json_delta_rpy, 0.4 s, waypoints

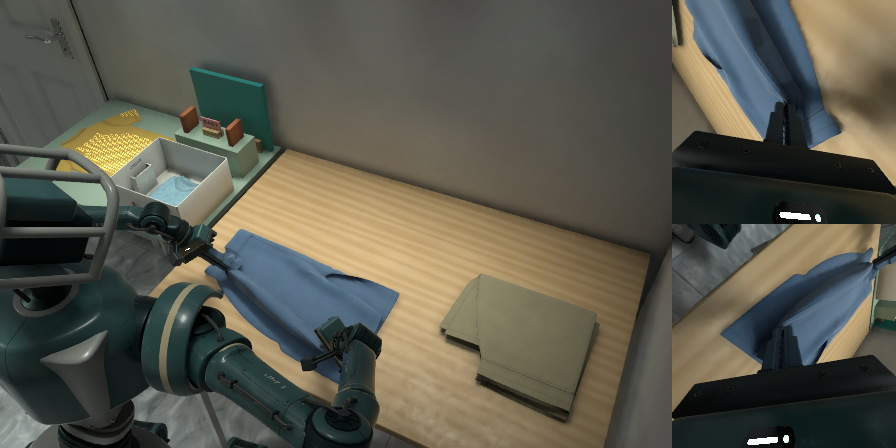R 254 -375 879, 43 47 -78, 42 65 63, 4. L 457 -57 857, 12 -63 -77, -5 77 -63, 4. Base. Camera -452 -637 1958, 69 21 -69, 24 -97 -6

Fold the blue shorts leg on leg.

{"right": {"position": {"x": 8.3, "y": -2.3, "z": 6.0}, "rotation": {"roll": 1.2, "pitch": 1.0, "yaw": -3.0}, "grip": 0.00}, "left": {"position": {"x": 5.5, "y": -0.7, "z": 4.2}, "rotation": {"roll": 0.2, "pitch": 1.4, "yaw": 3.5}, "grip": 0.00}, "base": {"forward": 0.0, "left": -0.1, "turn_left": 0.0}}
